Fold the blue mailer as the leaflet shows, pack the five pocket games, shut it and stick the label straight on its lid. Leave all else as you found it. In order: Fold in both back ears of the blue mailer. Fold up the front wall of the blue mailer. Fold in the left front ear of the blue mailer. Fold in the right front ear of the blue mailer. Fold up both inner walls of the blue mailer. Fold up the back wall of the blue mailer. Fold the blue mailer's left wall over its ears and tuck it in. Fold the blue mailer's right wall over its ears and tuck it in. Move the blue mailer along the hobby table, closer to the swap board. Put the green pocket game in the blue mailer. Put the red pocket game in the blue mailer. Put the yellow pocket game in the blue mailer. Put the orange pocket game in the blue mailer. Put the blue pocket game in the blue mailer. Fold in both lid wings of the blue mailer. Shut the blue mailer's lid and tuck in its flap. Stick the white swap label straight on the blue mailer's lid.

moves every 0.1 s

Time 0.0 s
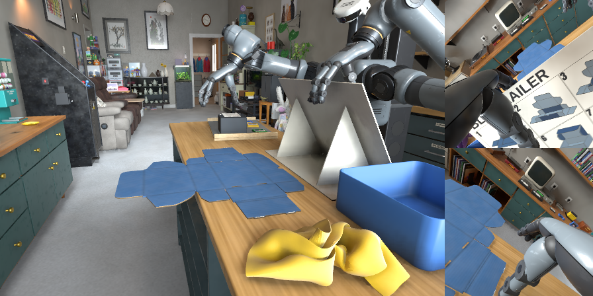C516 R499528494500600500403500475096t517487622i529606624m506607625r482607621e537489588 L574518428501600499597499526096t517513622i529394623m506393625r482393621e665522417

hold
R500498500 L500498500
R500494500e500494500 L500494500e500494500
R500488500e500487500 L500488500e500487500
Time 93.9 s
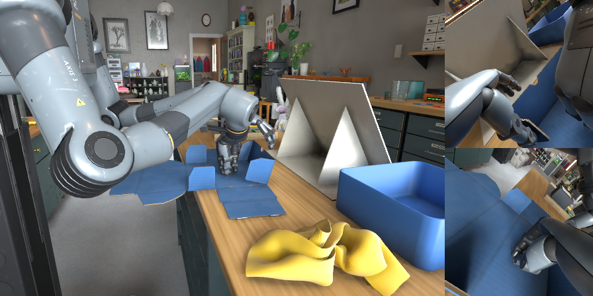C516 R504569434501600500480500598000t515543622i524549623m506548623r487552621e457531343 L527559460522597495405522520084t517503624i528403625m506404625r483403621e411538488

L505504503501494507500e514495507
L504503503501496505500t501500500e509496506
hold
hold
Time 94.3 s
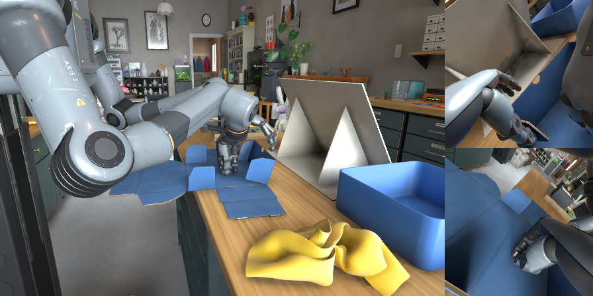C516 R504569434501600500480500598000t515543622i524549623m506548623r487552621e457531343 L528560460515599498402515514084t516504623i528403625m506404625r483403621e414537490

Lt501499501
L502502501
hold
L502503501t501498500
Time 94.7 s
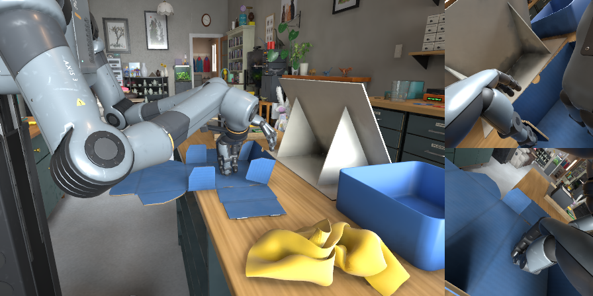C516 R504569434501600500480500598000t515543622i524549623m506548623r487552621e457531343 L528560460515599498402515514084t517504624i528403625m506404625r483403621e414537490

L503503502
L503503502
hold
hold
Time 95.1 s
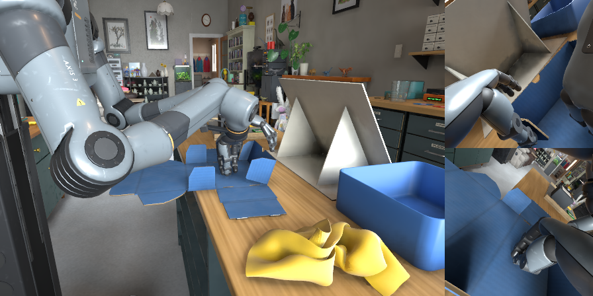C516 R504569434501600500480500598000t515543622i524549623m506548623r487552621e457531343 L528560460515599498402515514083t517503624i528403625m506404625r483403621e415537490

L502502503500498502500m500501500r500502500
L502503505501496504500t499500500i500505500m500507500r501508500
L502503505501494504500i499510500m500511500r501513500
L501504503500493504500m500511500r501513500
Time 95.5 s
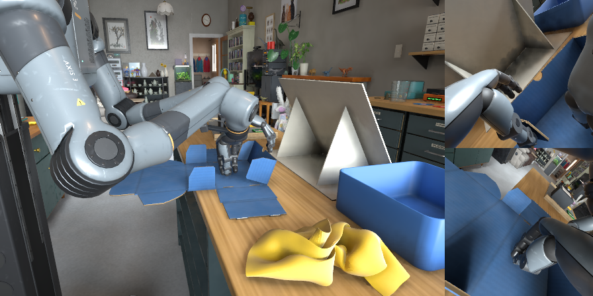C516 R504569434501600500480500598000t515543622i524549623m506548623r487552621e457531343 L528561462510599499401510508076t516503624i527411625m506412625r484413621e416537489

L501504502500493505500i499509500m500512500r501512500e506499497
L501503501500493505500t501500500i499509500m500512500r501512500e507498501
L500502501500493505500t501500500i499509500m500512500r501512500e507497503
L499503501500494505500i499510499m500513499r501512500
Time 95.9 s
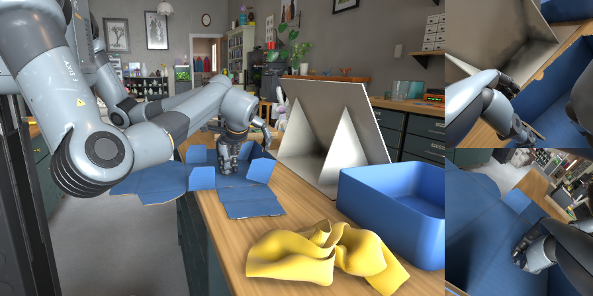C516 R504569434501600500480500598000t515543622i524549623m506548623r487552621e457531343 L527561462503600500400503497064t516504624i526421625m506426625r485428621e419536489

L499503501500495504500i499512499m500513499r501512500
L499503500500495503500i499513500m500511500r500505500e503500499
L500502500500496502500i499512500m500505500r500505500
L500502501500497501500t501499500i500502500m500499500e501498506
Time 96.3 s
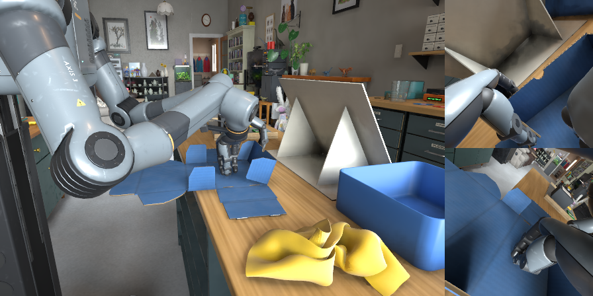C516 R504569434501600500480500598000t515543622i524549623m506548623r487552621e457531343 L525562461500600500400500491051t516504624i525436625m506438625r486437621e420536488

Lt501488502i500501499m500500499
Lt501471500i499508496m500505497
L501501501499500500500t502456496i499518493m500510496r500506498
Lt502462494i499517493m500511496
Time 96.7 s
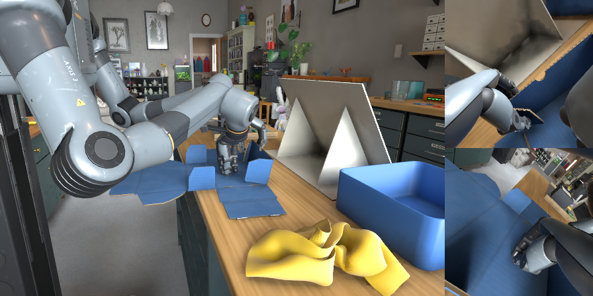C516 R504569434501600500480500598000t515543622i524549623m506548623r487552621e457531343 L525562461500600500401500490012t517472623i524444621m506443621r486441620e420535489

Lt503473491i498521493m500515497
L502501502t501490495i498520495m500516499
Lt501492496i498520495m500513499
Lt501487495m500510498
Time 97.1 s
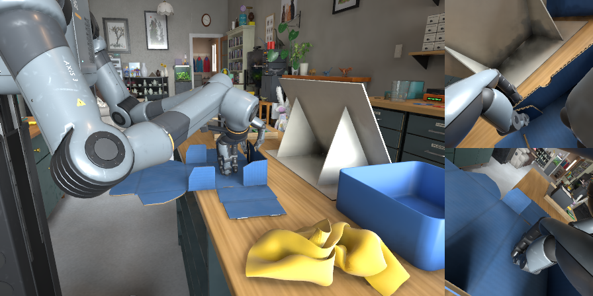C516 R504569434501600500480500598000t515543622i524549623m506548623r487552621e457531343 L525562461500600500400500490003t517474623i523455622m506455622r487444619e420535489

Lt501486496i499507498m500504499r500499501
Lt501491498i500503499m500501500
L499502502t500497500i500501500m500500499r500500499
L499501503t500501500i500500499m500499499r500500499
L499497503i500500499m500499499r500499500
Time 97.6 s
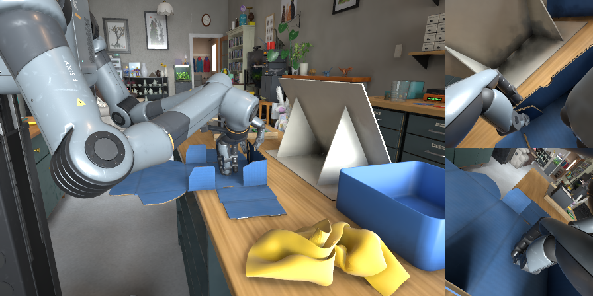C516 R504569434501600500480500598000t515543622i524549623m506548623r487552621e457531343 L525561461500600500401500490005t517475623i524453623m506453623r487443619e420535490

L500490502t500502500i500499499m500499500r500497500
L500481501t500503500i500499499m500499500r500497500
L499476500t500506500i501491500m500492500r499493501
L498474500t500511500i502479501m500475502r499488501
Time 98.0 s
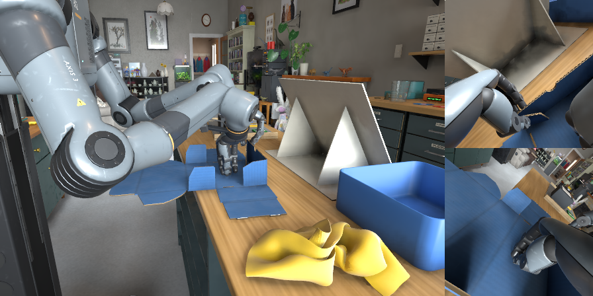C516 R504569434501600500480500598000t515543622i524549623m506548623r487552621e457531343 L524554462500600500401500490014t517479623i524449623m506450623r486439619e421535490

R500510501 L497477502500502500500t500515500i503473501m500472500r499484501
R499500501 L495487506499508500500t500508500i502481501m500483500r499489501
R500488501 L493497509499515499500t500501500i501492501m500493500
R502475498 L492500510499518498500t500495500
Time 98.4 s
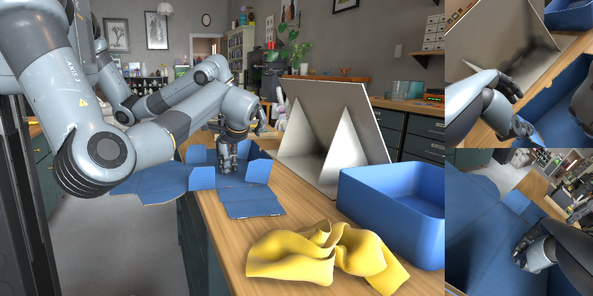C516 R505568435500600500480500598000t515544622i524549623m506548623r487552621e458531343 L522547464501600499400501502050t517490623i526424624m506425624r485425621e420534493

R502468494m500491495e505496498 L490499509498518498500t500494500
R503468491 L490499507498518498500t500494500
R504471490 L491500507498518498500
R507475486501501501500 L492501509498518499500
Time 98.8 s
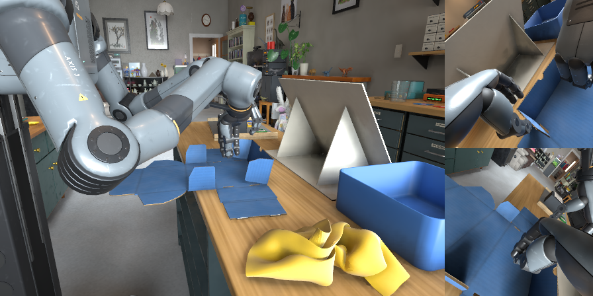C516 R506554431501600500480500598000t515544622i524549623m506548623r487552621e460529341 L518547467504600496404505529043t517484623i526424625m506424625r485424621e414533501

R508478481502501501500 L492500509498518498500
R509484476503502501500 L491499509499518498500
R510490473503502501500 L490499510499518498500
R511495471503502501500 L491500510498518498500
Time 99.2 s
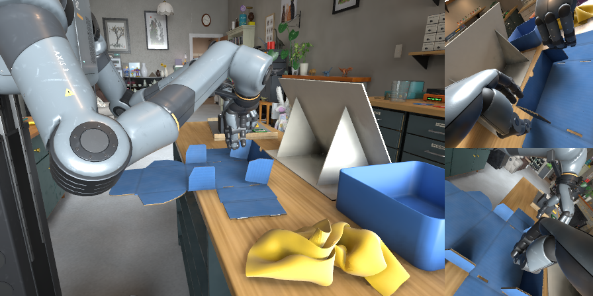C516 R510546421500600505483495598000t515544622i524549623m506548623r487552621e459527336 L514547471505600493417508554043t517483623i526424625m506424625r485424621e411530508

R511498470503503501500 L491501510498518498500
R511500470504503501500 L491500510498517499500
R510502470504502500500e487500489 L491500510498517499500
R510504469504502500500 L491501511498518498500
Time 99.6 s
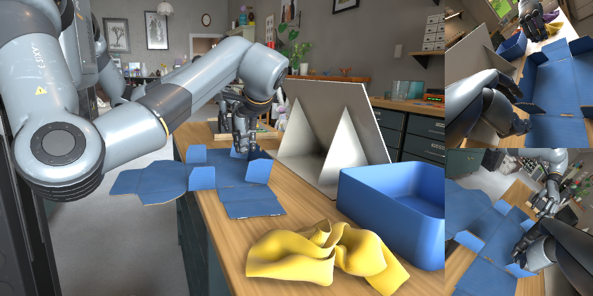C516 R514546408499599511487489599000t515544622i524549623m506548623r487552621e454526329 L510547475505599489434512575042t517483623i526424625m506424625r485424621e410527514

R510505469504502501500 L491501512498518498500
R509507470504502501500 L491502513498518498500
R508510471504501501500 L491503515498518498500
R507512471504501501500 L490505520498518498500
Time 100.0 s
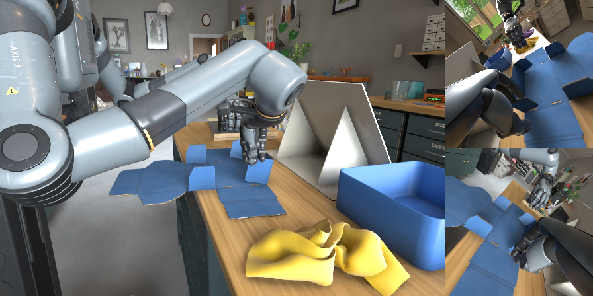C516 R518549395498598517489483598000t515544622i524549623m506548623r487552621e449525325 L506548481505599485458516589042t517483623i526424625m506424625r485424621e411523518

R506514471504501500500 L489508524497517498500
R505516473503500500500 L490513534496512498500
R504519476503500501500 L491521540496506498500
R503524483502500501500 L493532537497503499500
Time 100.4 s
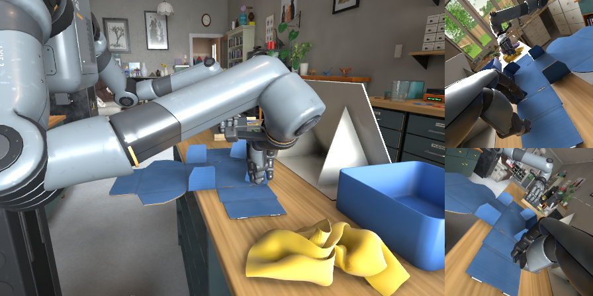C516 R521556384498597523490477597000t515544622i524549623m506548623r487552621e445525322 L501554494506597478476522594042t517483623i526424625m506424625r485424621e410521520

R502525490501500500500 L495535528498501500500
R501516496 L497522514
L499507504
R499500500
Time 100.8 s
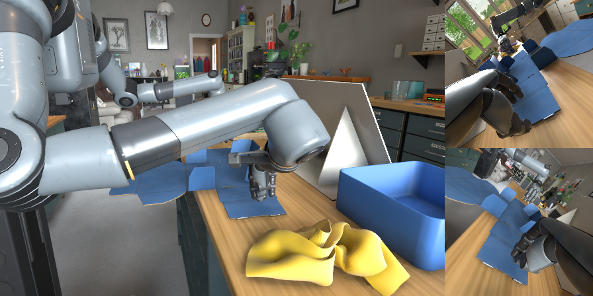C516 R521563381497597524490476597000t515544622i524549623m506548623r487552621e444526323 L500563502505597476477525594042t517483623i526424625m506424625r485424621e409521520

hold
R500500500
hold
R500499499 L499500500
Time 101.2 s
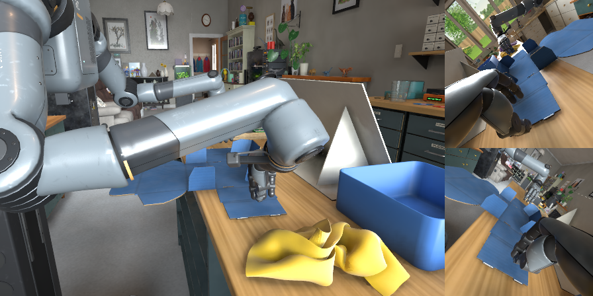C516 R521563381498597524490476597000t515544622i524549623m506548623r487552621e444526323 L500563502505597476477524594042t517483623i526424625m506424625r485424621e410521520

R499498499 L498498499
hold
hold
hold
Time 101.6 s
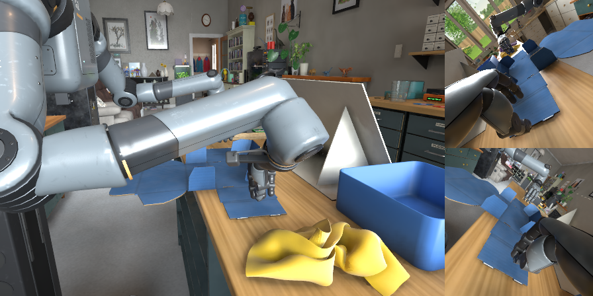C516 R521562381498597524490476597000t515544622i524549623m506548623r487552621e443526323 L499563501505597477477524594042t517483623i526424625m506424625r485424621e409521520

Li500499500
Lt500504501i501494501m500506497r500502499
Lt500514502i502484502m500518485r501516492
Lt500524500i502477500m500529467r502533471
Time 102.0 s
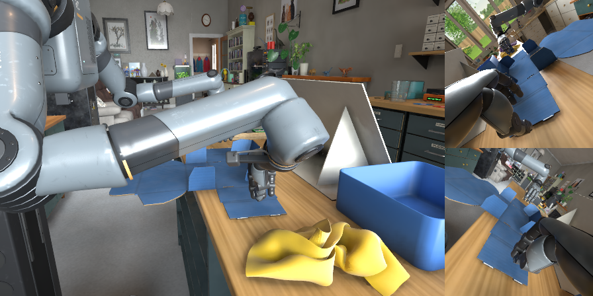C516 R521562381498597524490476597000t515544622i524549623m506548623r487552621e443526323 L499563501505597477477524594047t517488624i527417626m506432620r485429619e409521520

Lt500525497i502479498m500525460r502532454
Li501486497m500513470r501518460
Lr500504475
Lm500501494
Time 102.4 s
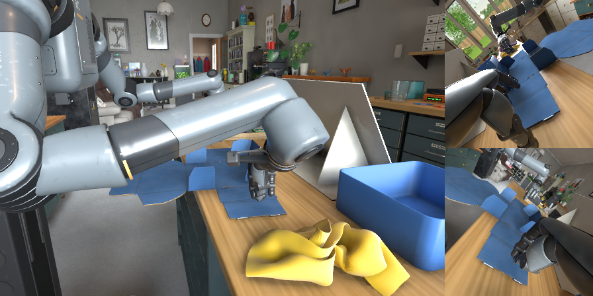C516 R521562381498597524490476597000t515544622i524549623m506548623r487552621e443526323 L499563501505597476477524594069t517512622i529396624m506456580r487460571e409521520

Lm500500495r500499495
hold
Rt508534480i499484492
Rt504520491i500497499m500489491r500498498
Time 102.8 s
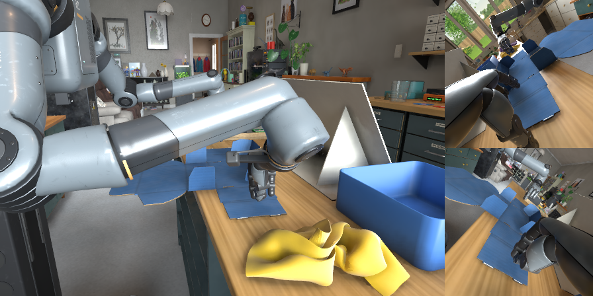C516 R521562381498597524490476597000t515544622i524550624m506548623r487552621e443526323 L499563501505597476477524594071t517513622i529395624m506456575r487459567e409521520

Rt501494502i501517504m500488478r501488487
Rt500460504i504542503m500490462r501483467
Rt499448501i504543502m500496457r500489458
Rt498461500i504537497m500504474r499501462
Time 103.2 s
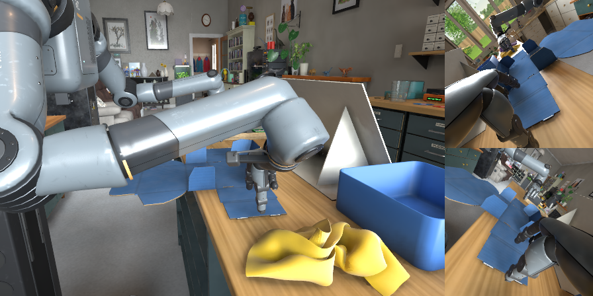C516 R521562381498597524490476597044t516505626i528591627m506540581r488535582e443526323 L499563501505597476477524594071t517513622i529395624m506456575r487459567e409521520

Rt501475495i502520496
Rt501487497m500502497
Rr500501497
Rm500501498
